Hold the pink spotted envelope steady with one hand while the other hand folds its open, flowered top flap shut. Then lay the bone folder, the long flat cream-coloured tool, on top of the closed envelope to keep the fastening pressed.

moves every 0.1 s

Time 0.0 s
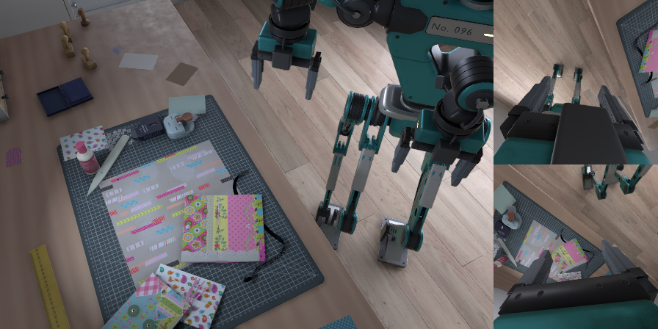C554 R518646402500600500596500472094e498595473 L581657359500600500404500528094e654615354

R500500500500500500460 L500500500500500500472
R493506498499503499460 L492503500500499502500
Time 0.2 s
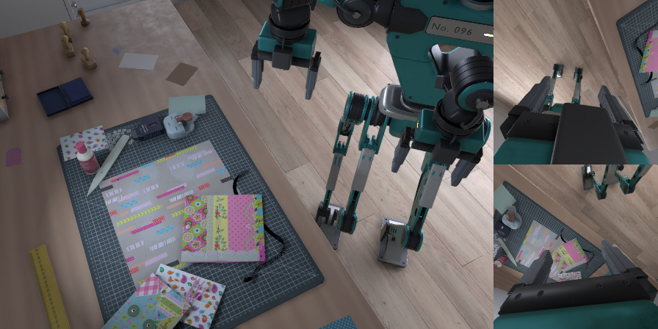C554 R518646402500600500596500471089e498595473 L581657359499600500404499528094e654615354

R482516494498508499460 L479509499500498506500
R472525490497512498460 L466514498501498509500
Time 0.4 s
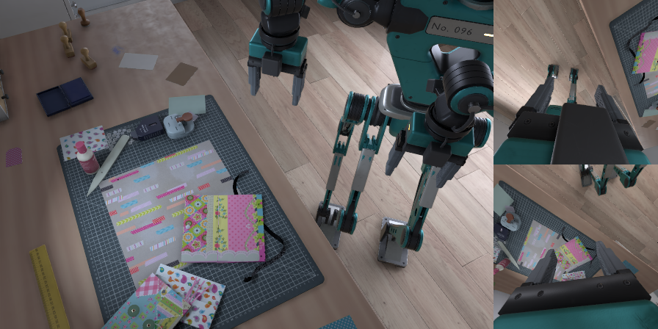C554 R513651400501600498593498464071e496597473 L575660359494600500404494527076e652616354

R467530489496515498467 L458517498501497512500
R465532488496516498500 L455518498500496514500
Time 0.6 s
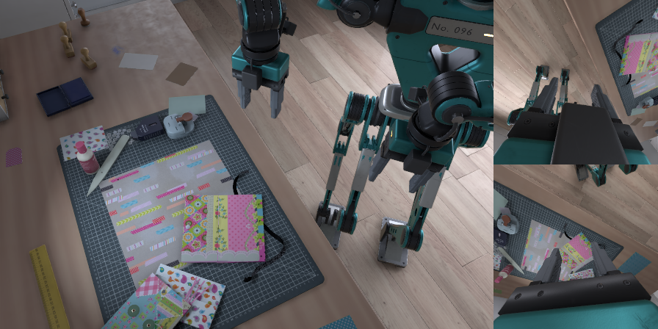C554 R505658397503600495588495453053e494603473 L565664358484599501404485524066e648620354

R466531488496517498500 L454519498500496515500
R467531489495517498500 L454520498501496516500e483516504
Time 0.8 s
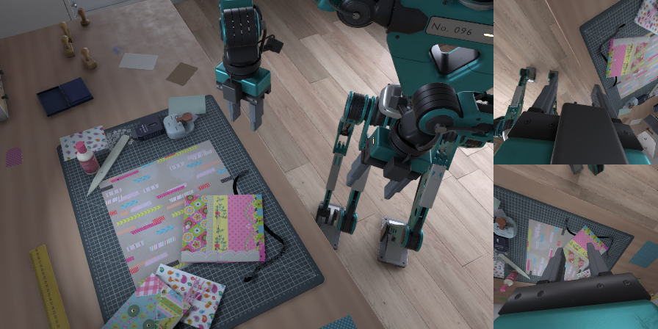C554 R498665395504600491581492442042e492607473 L555668358473596501406474521066e644624355

R469530490495517498500 L455519498501496516500
R470529490495517497500 L457518498500496516500
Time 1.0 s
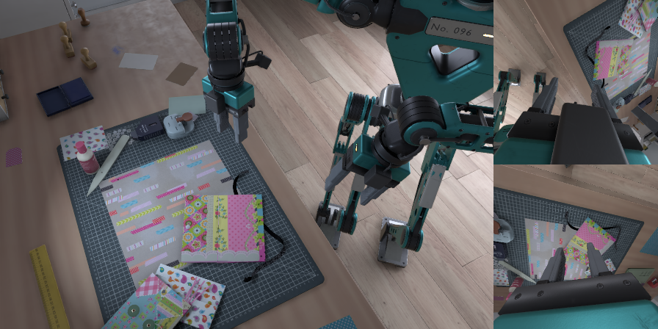C554 R491671393505599487572488432042e491613473 L545672357462593500409463518066e640628356

R472528490496517497500 L459519497500495516500
R474528490496517498500 L461519497501495516500
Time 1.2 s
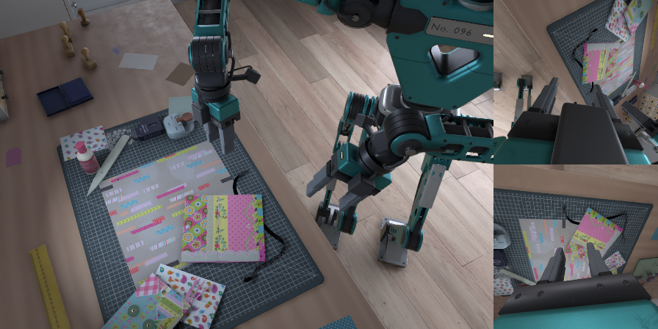C554 R485678390505598483562484424042e490616473 L536677357452588499413452515066e637633357

R475527490495517499500 L464519498501496516500
R476526491495517498500 L466518498500496516500
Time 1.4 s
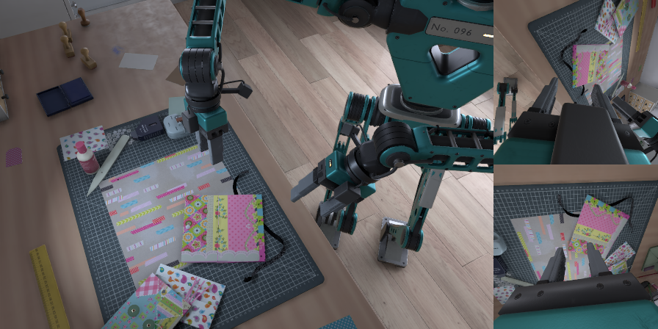C554 R479684388504598479552480417042e489618472 L529681356442581498419442512066e635638359

R477525492495516497500 L468517498500496516500
R479524493495516498500 L470517498501496516500
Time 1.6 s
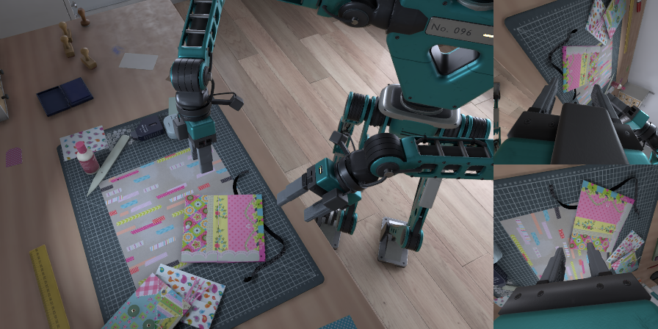C554 R474690387503597475540476412042e488620471 L522685356433574496426433509066e633643361

R481523493496517498500 L473517498501495516500e494523509
R483522493496517498500 L475517498500495516500e495520509
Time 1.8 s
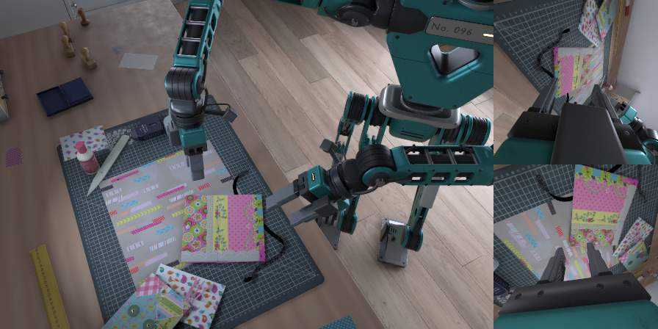C554 R470695385502596472528473408042e488620469 L516688356424565494435425506066e631648363

R484522494495517498500 L477517498500496516500
R485522495495517497500 L480516498501496516500
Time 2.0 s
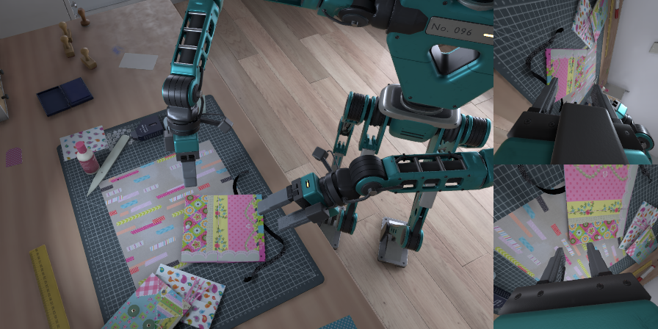C554 R467700384499595468515469406042e488620467 L511692355417556492444417504066e630653365

R487521495495517497500 L482516498501495516500
R489519495496516498500 L485515498501495516500
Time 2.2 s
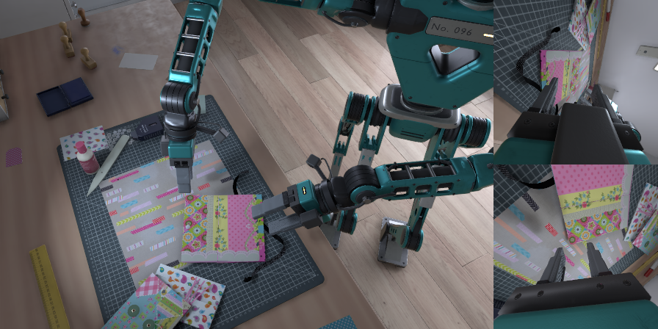C554 R464705383497594465502465406042e488621465 L507696355412545489454411502066e628659368

R490518496496515498500 L487514499500496515500
R493515497496513498500 L491512498500497512500
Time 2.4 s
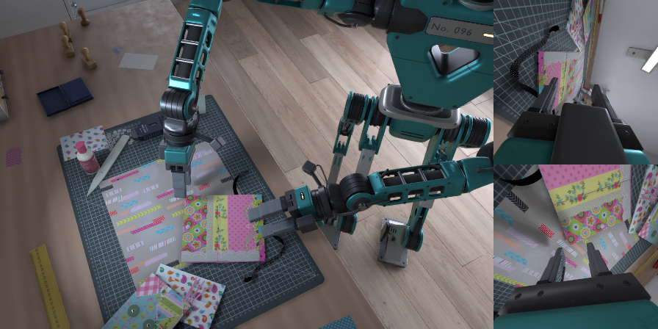C554 R462709382495593463490463408042e487621462 L504699354407535487464407500066e627665372

R495511499497511499500 L494509499501498509500
R497506499498507499500 L497505499500498505500
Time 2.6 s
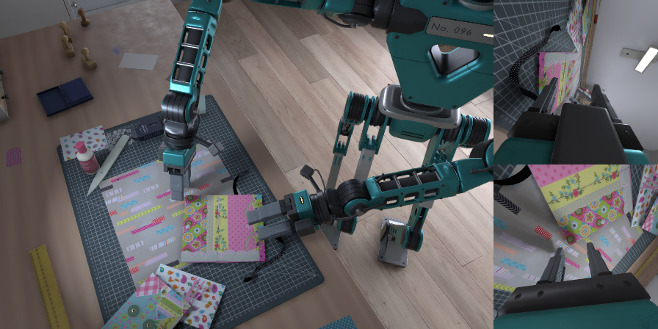C554 R461711382493592462483461409042e487621461 L503701354406530485470405499066e626668375

L499502500500499502500
hold
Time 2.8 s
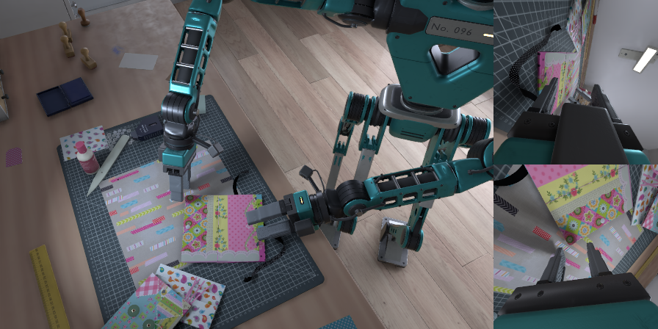C554 R461711382493592461482461410042e487621461 L503701354406529485471404499066e626669376

hold
R501501500 L500501500
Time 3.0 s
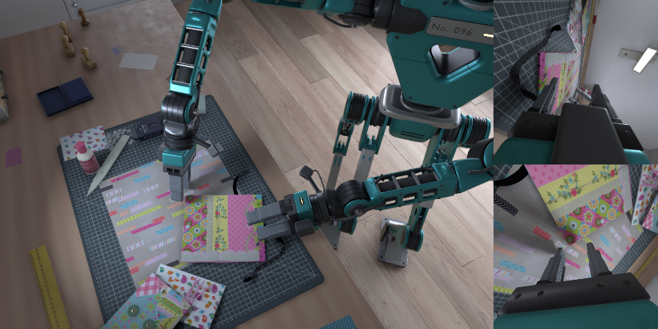C554 R461711382493592461482461410042e487621461 L503701354406529485471404499066e626669376

R500503499 L500503500
R500504498 L500505500
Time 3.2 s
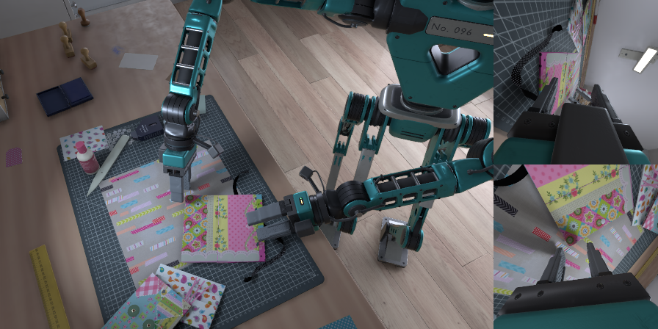C554 R461711381493592461482461410042e487621460 L503702354406529485471404499066e626669376

R500505499 L500505500
R499505499 L500504500
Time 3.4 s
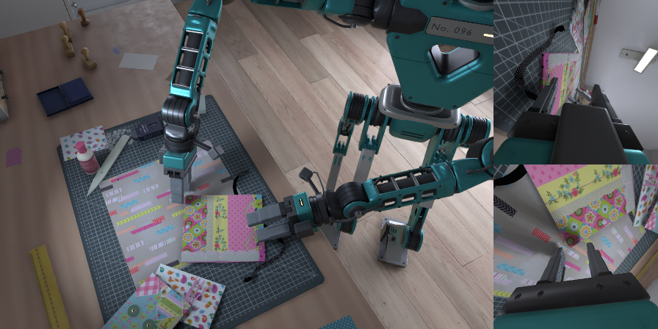C554 R461713381493592461482461410042e487621460 L503703354406529485471404499066e625669377

R499505499 L500505500
R500504499 L500504500
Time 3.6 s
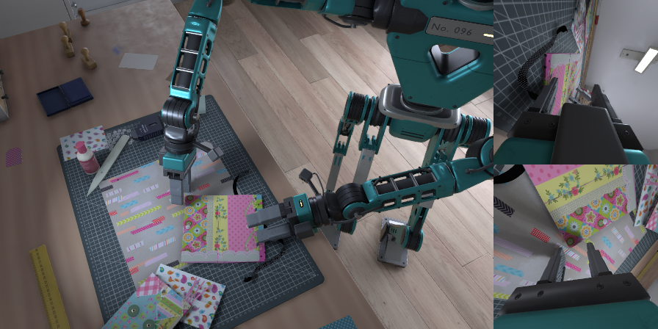C554 R461713381493592461482461410042e487621459 L503704354406529485471404499066e625669377

R500500500 L500500500
hold
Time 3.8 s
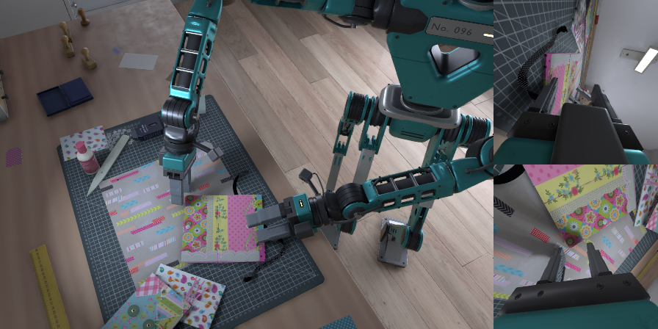C554 R460713381493592461482461410042e487621458 L503704354406529485471404499066e625669377

hold
hold
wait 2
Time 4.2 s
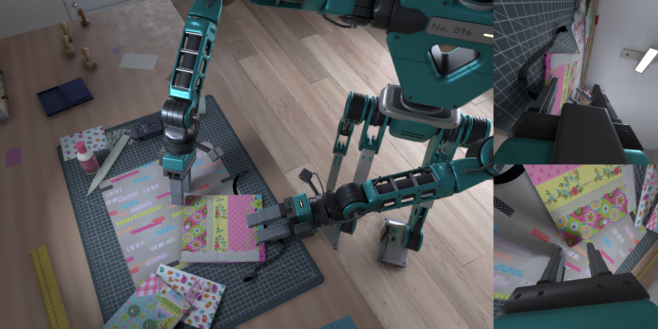C554 R461713381493592461482461410042e487621459 L503704354406529485471404499066e625669377

R501499496 L500502500
R501499493 L500504500
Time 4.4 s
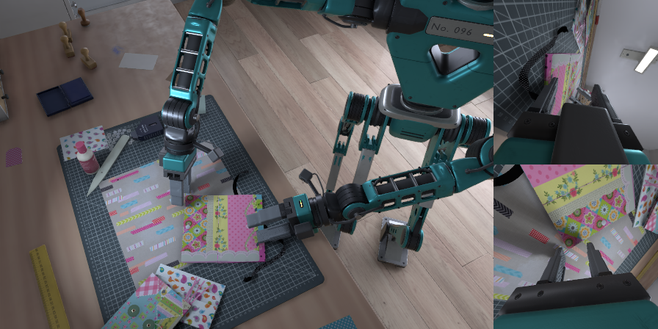C554 R461713380493592461482461410042e487621458 L503704354406529485471404499066e625669377

R500500494 L500505500
L500504500
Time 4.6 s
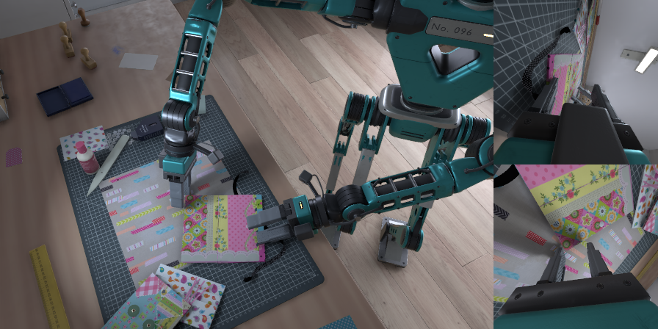C554 R461713379493592462482461410042e487621456 L503705354405529485471404499066e625669377

hold
hold
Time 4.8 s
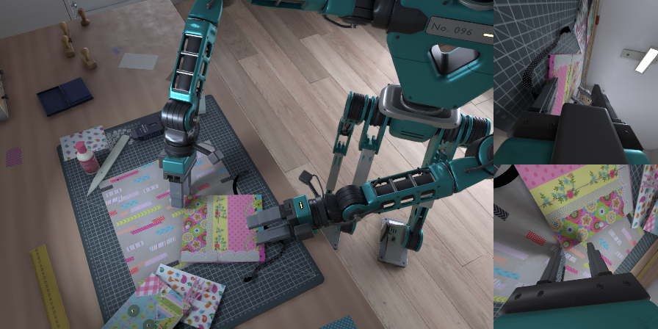C554 R461713379493592461482461410042e487621456 L503705354405529485471404499066e624669377

R500498499495499501500 L500502500
R500495498490499502500 L500503500
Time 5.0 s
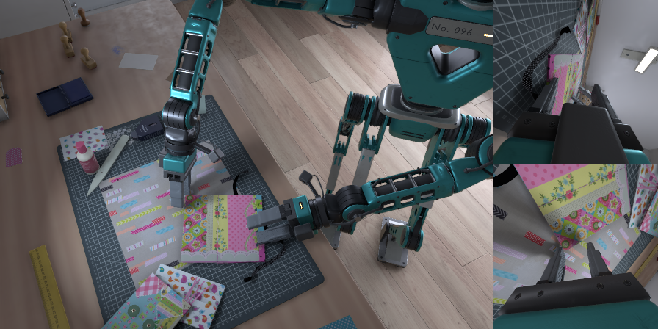C554 R461712378492590457484456412042e487621458 L503705354405529485471404499065e624669377

R501491500489500502500
R503486500489500502500 L500503500
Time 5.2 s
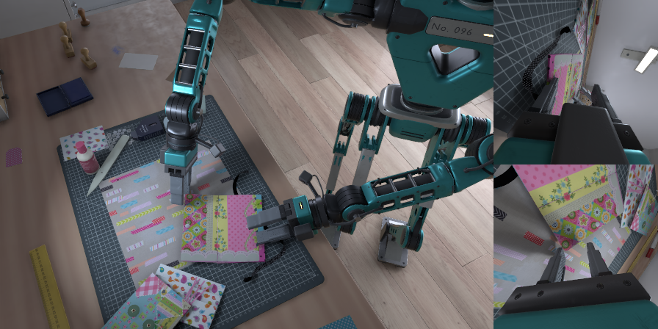C554 R461710378491586449484448416042e487623464 L503705354405529485471404499065e624668377

R508482499491499501500e503530538
R513481498494499501500e508553541
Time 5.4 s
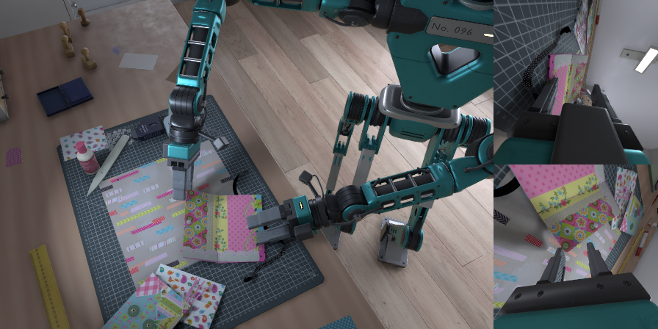C554 R463705378491582444486443419042e488630472 L503705354405529485471404499065e624668377

R518480496497500501500e509549529
R522480495e506525513
